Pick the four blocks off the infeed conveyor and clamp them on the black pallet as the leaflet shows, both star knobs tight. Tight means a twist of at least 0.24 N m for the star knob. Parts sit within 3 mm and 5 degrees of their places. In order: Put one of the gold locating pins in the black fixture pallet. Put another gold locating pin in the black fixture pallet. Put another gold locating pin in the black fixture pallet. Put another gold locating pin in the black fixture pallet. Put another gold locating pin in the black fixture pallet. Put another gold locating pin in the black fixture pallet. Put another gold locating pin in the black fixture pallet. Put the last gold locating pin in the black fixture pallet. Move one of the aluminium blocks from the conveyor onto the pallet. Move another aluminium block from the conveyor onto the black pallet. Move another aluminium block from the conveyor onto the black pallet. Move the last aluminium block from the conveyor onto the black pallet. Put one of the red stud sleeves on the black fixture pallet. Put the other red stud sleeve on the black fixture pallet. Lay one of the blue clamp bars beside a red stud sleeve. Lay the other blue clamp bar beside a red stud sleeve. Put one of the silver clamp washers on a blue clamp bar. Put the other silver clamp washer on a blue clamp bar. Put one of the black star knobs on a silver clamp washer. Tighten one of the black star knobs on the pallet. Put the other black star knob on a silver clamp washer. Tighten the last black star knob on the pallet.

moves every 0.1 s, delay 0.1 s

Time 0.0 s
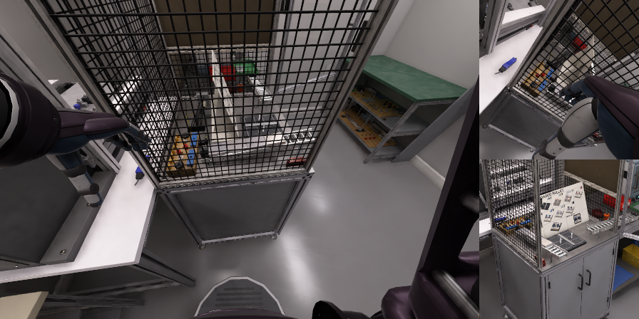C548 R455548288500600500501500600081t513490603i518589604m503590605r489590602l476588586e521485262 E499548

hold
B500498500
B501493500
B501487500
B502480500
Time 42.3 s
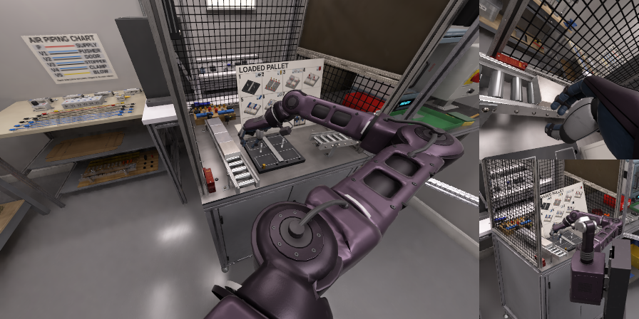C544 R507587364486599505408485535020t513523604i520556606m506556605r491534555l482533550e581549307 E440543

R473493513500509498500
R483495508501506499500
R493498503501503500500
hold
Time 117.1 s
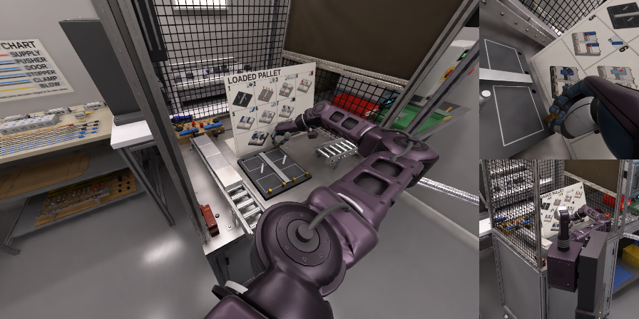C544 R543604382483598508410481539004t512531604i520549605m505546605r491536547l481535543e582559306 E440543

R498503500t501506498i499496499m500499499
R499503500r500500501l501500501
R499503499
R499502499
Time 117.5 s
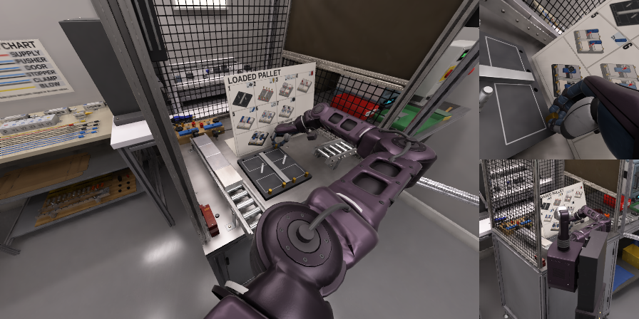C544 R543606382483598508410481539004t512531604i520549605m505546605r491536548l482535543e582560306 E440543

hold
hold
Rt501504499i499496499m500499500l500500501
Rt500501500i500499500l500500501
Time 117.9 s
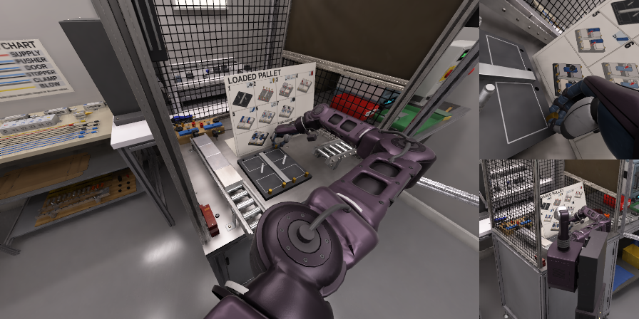C544 R543606382483598508410481539004t512531604i520549605m505546605r491536548l482535544e582560306 E440543

Rt500499500i500501500m500501500l500500499
Rt500497500i500503500m500503500l500500499
Rt500495500i500505500m500506500
Rt500494500i500506500m500509500r500498502l500500502
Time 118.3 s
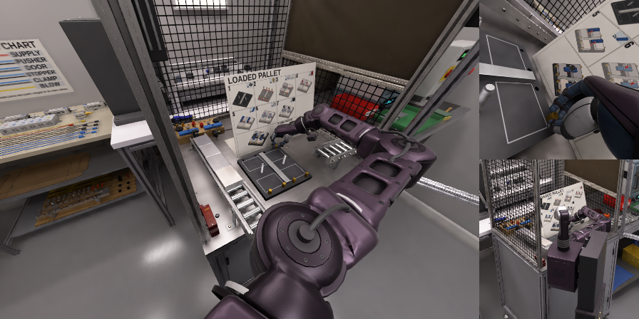C544 R543606382483598508410481539007t512529604i520551605m505547605r491536548l482535543e582560306 E440543

Ri500503500m500506500r500499504l501499504
Rl500499503
Rr500500502l501498503
Rr500500502l501499503
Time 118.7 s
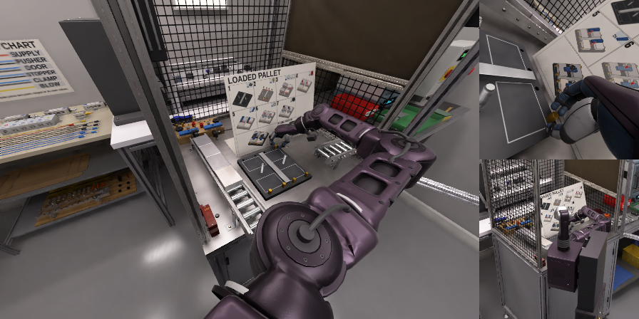C544 R543606382483598508410481539019t512524604i520556605m505555605r491534552l482534547e582560306 E440543

hold
Rr500500502
R498496499l500500501
R498485499r500500501
R496474498
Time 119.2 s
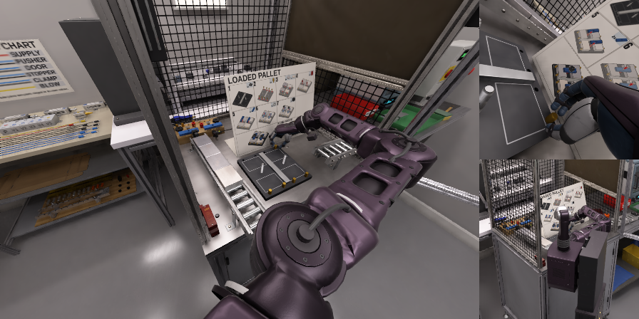C544 R543604382483598508410481539019t512523604i520556605m505555605r491534555l482533550e582559306 E440543

R488468495500502499500
R477468491499505499500
R464476487499509499500r500499501
R456486484499511499500
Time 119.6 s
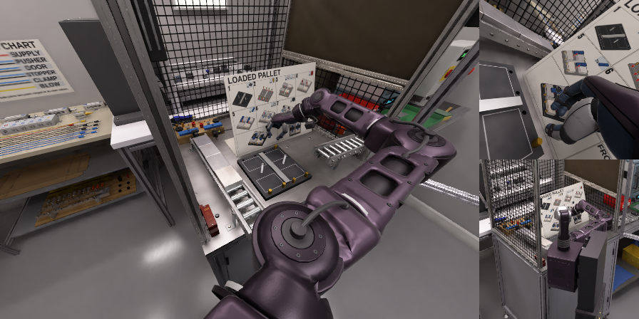C544 R533591378485599508413483546019t512523604i520556605m505555605r491534555l482533550e583551304 E440543

R452491483499512499500
R451492483499513499500
R453492484499512500500
R455492484499511500500
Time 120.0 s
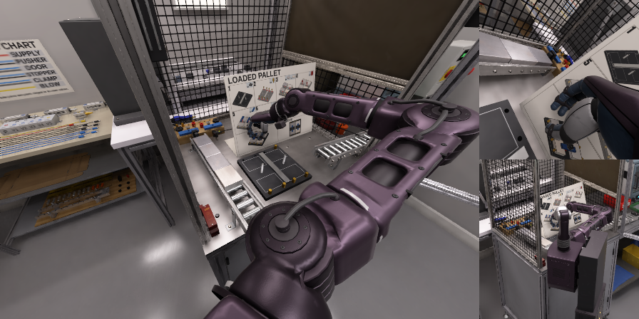C544 R516588373489599509421485560019t512523604i520556605m505555605r491533556l482533550e581541304 E440543

R464494486499509500500
R474496490499506500500
R486498495500503501500
hold
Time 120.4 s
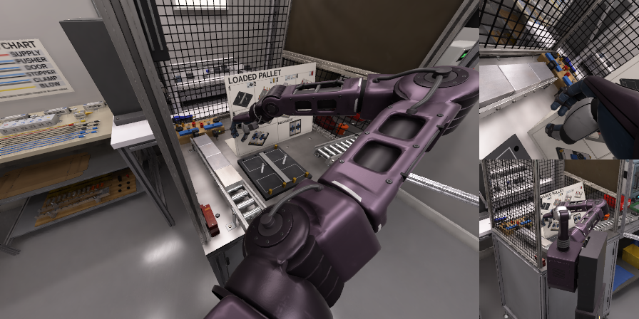C544 R502586368490599510429486569019t512523604i520556605m505555605r491533556l482533550e574529308 E440543

hold
hold
hold
hold
B499499505
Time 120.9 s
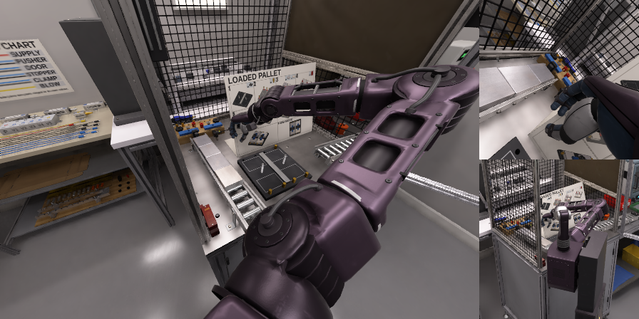C544 R502586368490599510429486569019t512523604i520556605m505555605r491533556l482533550e574529308 E440543

B497496519
B494492537
R499500500 B492489549
B491489551
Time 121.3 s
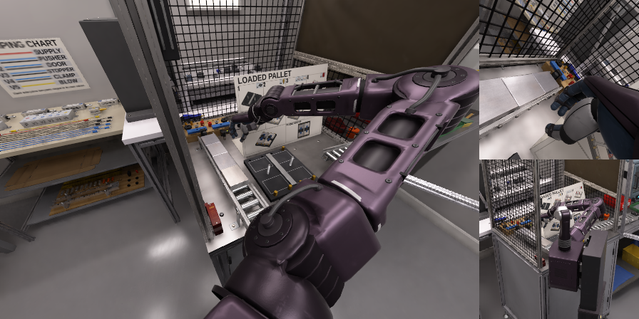C544 R502586368490599510429486569019t512523604i520556605m505555605r491533556l482533550e574529309 E440543

B492490544
B495494528
hold
hold
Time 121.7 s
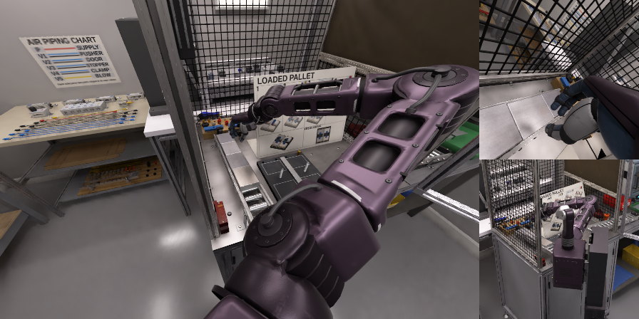C544 R502586368490599510429486569019t512523604i520556605m505555605r491533556l482533550e574529308 E440543

hold
hold
hold
hold
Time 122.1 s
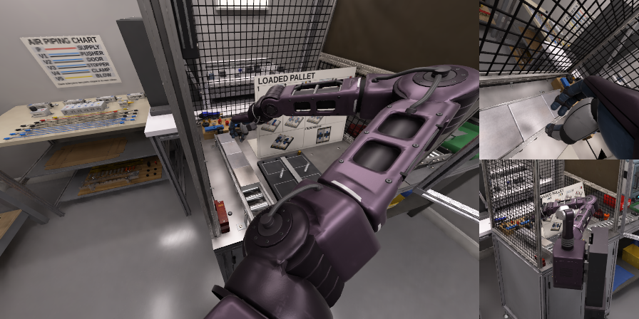C544 R502586368490599510429486569019t512523604i520556605m505555605r491533556l482533550e574529308 E440543

hold
R492500510500502500500
R484500523500505500500
R477501535500507500500
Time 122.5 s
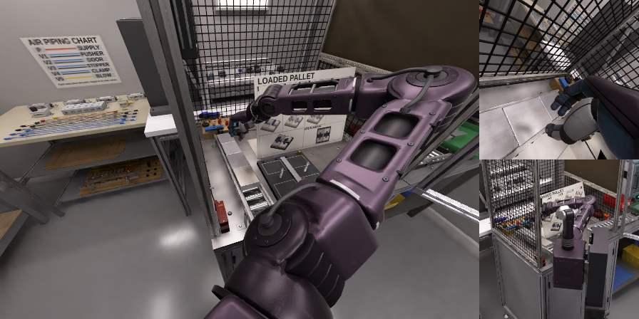C544 R500586372490599510430486570019t512523604i520556605m505555605r491533556l482533550e573530310 E440543

R474500542500508499500
R474499544501510499500
R475499545501513500500
R477500547501515500500
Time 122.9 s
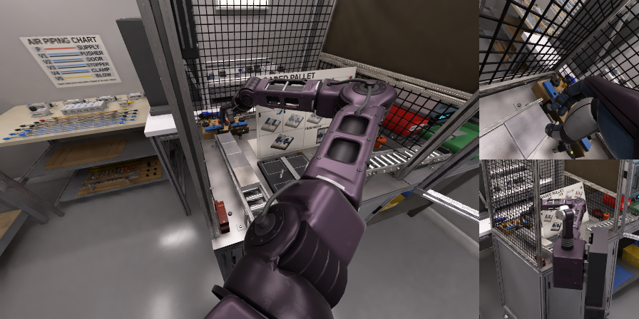C544 R490586390492599511440487579019t512523604i520556605m505555605r491533556l482533550e563538324 E440543

R480501548502516500500
R484504548504512497500
R487506546505506494500e445543517
R490508537507497492500
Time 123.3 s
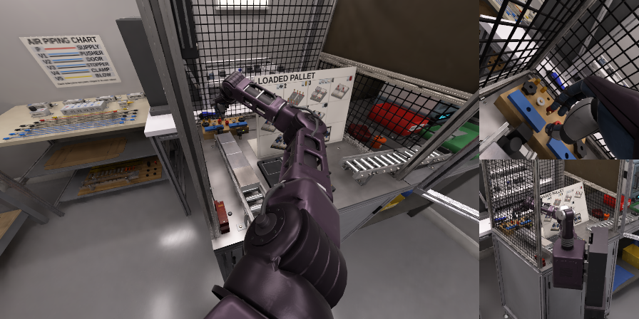C544 R484587411496599514456486588019t512523604i520556605m505555605r491533556l482533550e545562337 E440543

R494507527509490490500
R499506519509487490500
R500505515508486490500
R500505514508486491500
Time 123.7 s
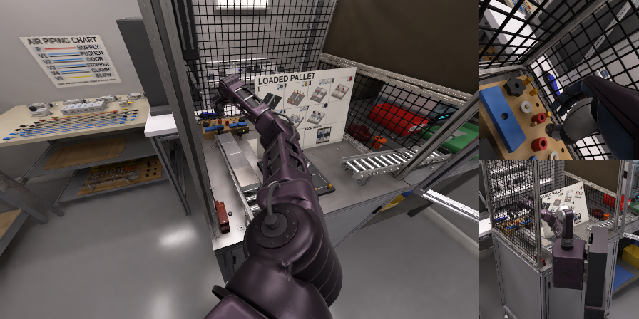C544 R482591424509596525439485578019t512523604i520556605m505555605r491533556l482533550e529568341 E440543

R500506513507486491500
R500506512507486491500
R500505511506487492500
R500504508505490494500
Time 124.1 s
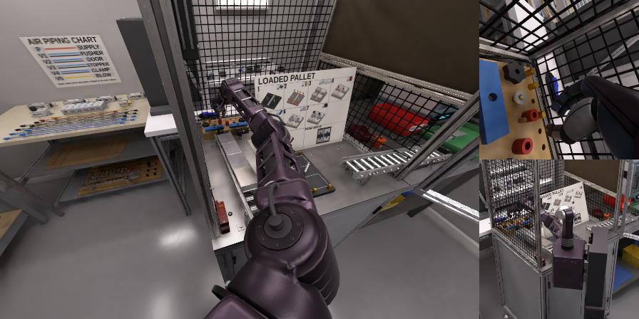C544 R483593430514592535424487564019t512523604i520556605m505555605r491533556l482533550e524568342 E440543

R501503505504493495500
R500501502
R500499499501499499500
hold
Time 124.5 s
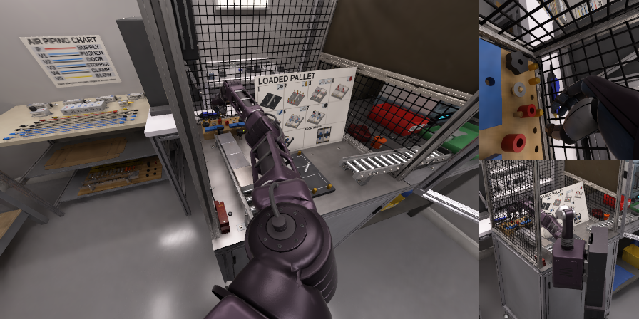C544 R483595432516590540418490556019t512523604i520556605m505555605r491533556l482533550e520567342 E440543

hold
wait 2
R501499498
R502498498
hold
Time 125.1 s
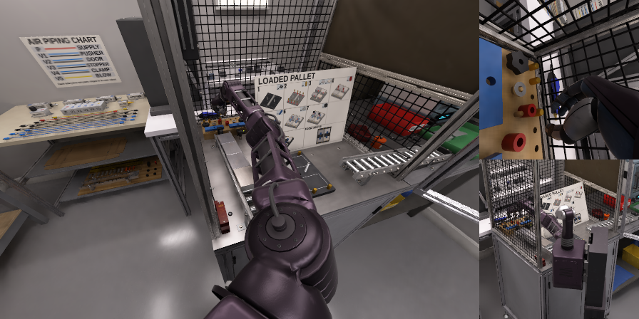C544 R483595432516590541418490556019t512523604i520556605m505555605r491533556l482533550e521567342 E440543

hold
hold
R495504499499500499500
R491509499498500498500
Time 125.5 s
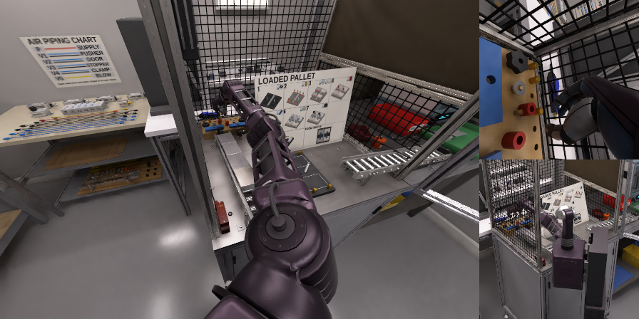C544 R483594432516590540418490556019t512523604i520556605m505555605r491533556l482533550e521567342 E440543

R492511499498500498500
R496510499
R498510498
R500508498
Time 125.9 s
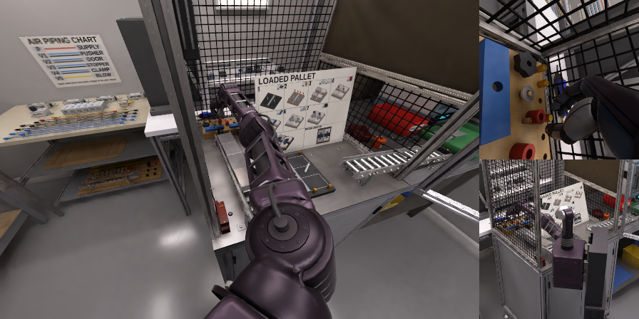C544 R481599433518591538418493556019t512523604i520556605m505555605r491533556l482533550e515567342 E440543

R501505498
hold
hold
R500498498
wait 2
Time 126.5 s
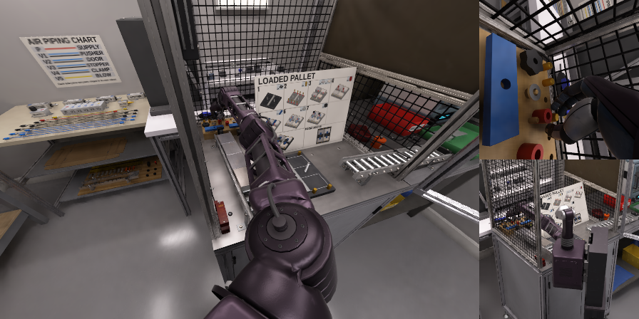C544 R481601432518591538418493556019t512523604i520556605m505555605r491533556l482533550e515568342 E440543

Rt500504500i500495500m500496500
hold
Rt500504500i500494500m500496500
Rt500504500i500494500m500495500
Ri500494500
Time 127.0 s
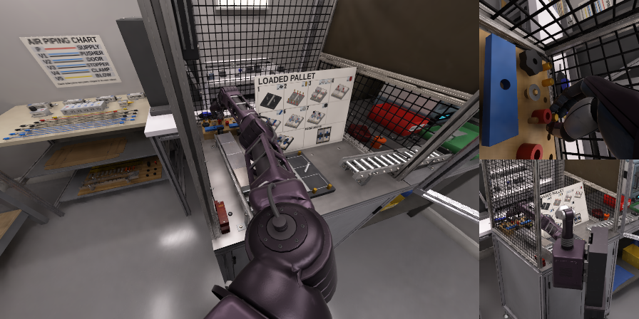C544 R481601432518591538418493556012t512527604i520551606m505552605r491533556l482533550e515568342 E440543

Rt500504500i500494500m500495500
Rt500499500i499499499m500495500
Rt501503499i499496498m500499499
Rt501508498i498495498m500498498r500501498l500500499
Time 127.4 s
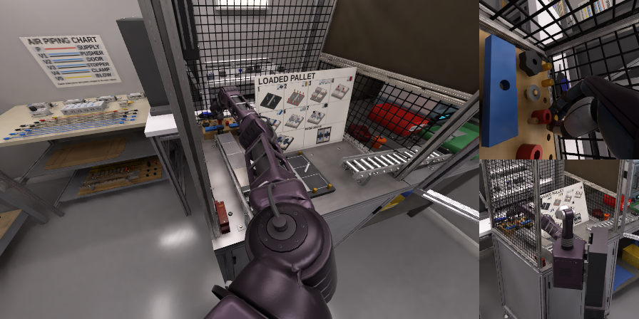C544 R480601432518591538418493556006t512528605i521547606m505547606r491533556l482533550e516568342 E440543

Rm500500499r500500497l501500498
Rt501507498i499496499m500499499
Ri499495498m500498499r500500498l501500498
Rm500497499r500500498l500500498
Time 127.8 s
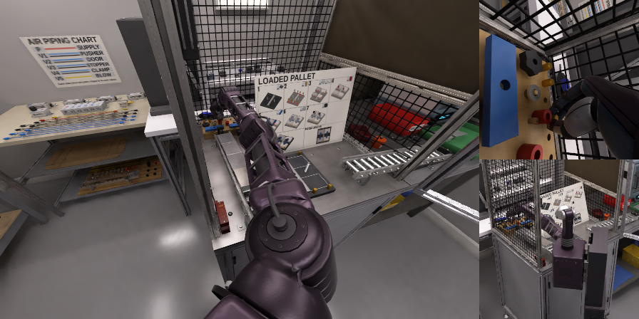C544 R481601432518591538418493556005t512529604i520547606m505548605r492533553l483533548e515568342 E440543

Rr500500498l500500498
Rr500500498l500500498
R500492498t501507498r500501498l500501498
R499480497
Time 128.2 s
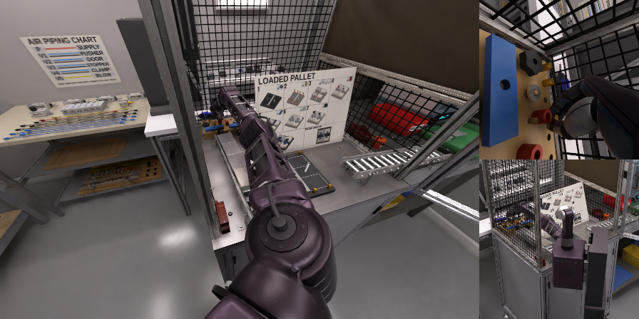C544 R481601432518591538418493556005t512529604i520547606m505548605r492533551l482533546e515568342 E440543

R500476494499503502500r500501498
R501480489497509506500
R501486485495513508500
R502490484494514509500r500501499l500501499
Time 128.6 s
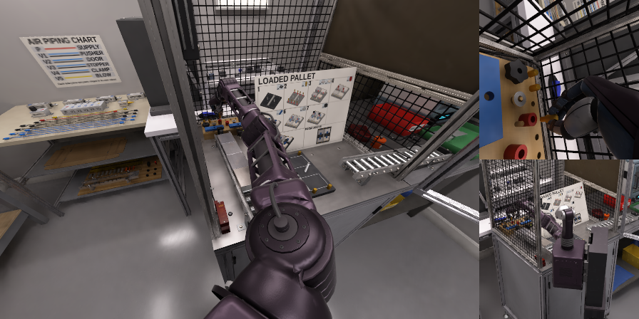C544 R480593430516593534423490564005t512529604i520546606m505548605r492535549l482534545e521567342 E440543

R503493485494515510500t501508497i499495498m500496498
R503493485494515510500r500501499l500501499
R503493483494514510500
R503493481494514510500r500501499
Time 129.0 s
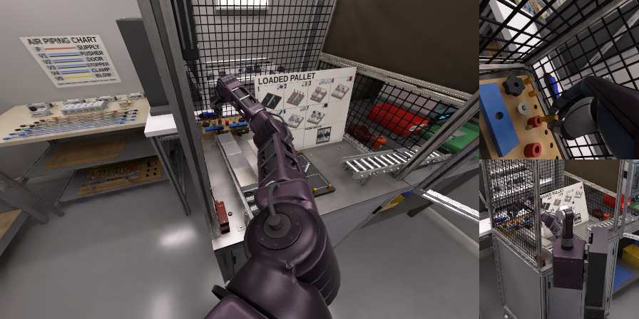C544 R481590424510596525439486578005t512529604i520546605m505547605r492535548l482535544e526568341 E440543

R506493475494512510500
R510491465494509510500
R513492457495501508500
R515494452496491505500e555445480
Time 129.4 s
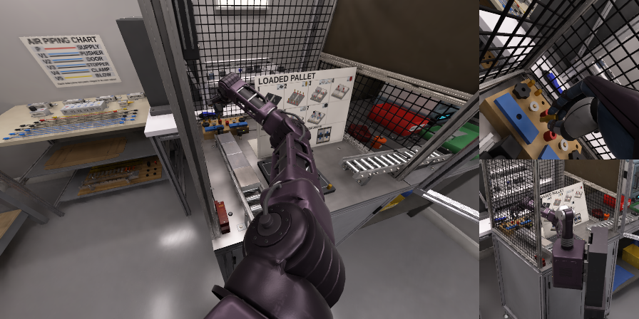C544 R483587413498599516456485589005t512529604i521546605m505547605r492536547l482535543e540565338 E440543

R515496452497484502500e544437475
R517498455498482501500e535447472
R517499460498482500500
R517499464499481500500
